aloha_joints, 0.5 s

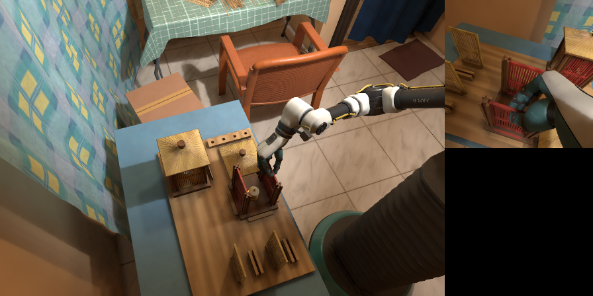R joints 9 45 103 56 -68 29, 492 -368 201, 2 44 -90, 98 -17 -7, 2, tips 15 36 125, 24 53 126, 7 54 126, -10 42 58, -22 41 53. Torso joints 431. Base. Camera 844 -23 1100, -23 -47 -85, -91 42 1
[0.150, 0.778, 1.802, 0.969, -1.182, 0.505, 0.02, 0.015, 0.036, 0.125, 0.024, 0.053, 0.126, 0.007, 0.054, 0.126, -0.010, 0.042, 0.058, -0.022, 0.041, 0.053, 0.431, 0.000, 0.000, 0.000]

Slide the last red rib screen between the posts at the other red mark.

[0.151, 0.777, 1.801, 0.968, -1.183, 0.505, 0.30, 0.015, 0.025, 0.124, 0.024, 0.068, 0.125, 0.007, 0.068, 0.126, -0.010, 0.041, 0.061, -0.021, 0.039, 0.056, 0.431, 0.000, 0.000, 0.000]
